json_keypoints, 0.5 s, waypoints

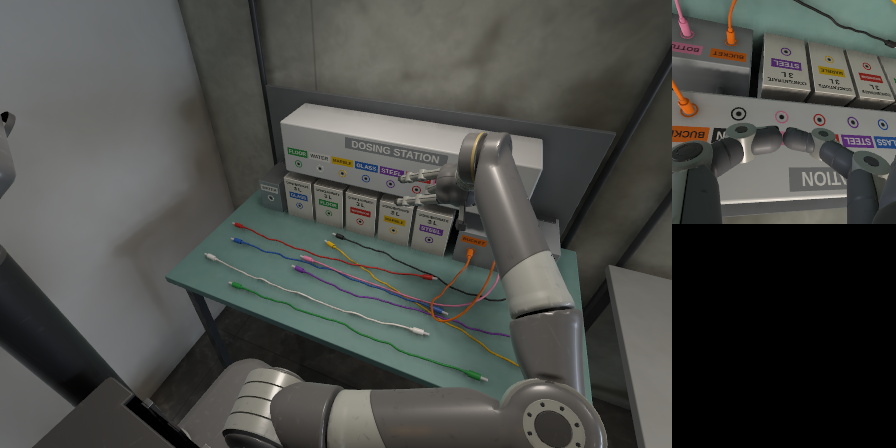R 667 -102 1133, 59 24 -77, -30 95 6, 0, tips 0 -14 157, 30 125 157, 0 9 160, -30 124 157. Base. Camera -73 -213 1648, 65 40 -65, 50 -86 -2
{"arm": {"points": [596.2, -130.2, 1225.3, 669.9, -111.4, 1132.0, 663.9, -92.4, 1133.2], "thumb": [0.0, -14.0, 157.4], "index": [30.3, 124.6, 157.2], "middle": [0.0, 9.1, 160.2], "ring": [-30.3, 124.3, 157.1]}, "base": [0.0, 0.0, 0.000]}

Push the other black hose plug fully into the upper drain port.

{"arm": {"points": [649.4, -169.9, 1178.6, 705.2, -160.2, 1072.3, 700.3, -140.8, 1073.4], "thumb": [0.0, 3.0, 146.0], "index": [30.3, 114.7, 165.4], "middle": [0.0, -17.1, 140.2], "ring": [-30.3, 114.8, 164.7]}, "base": [-0.1, 0.0, 0.000]}
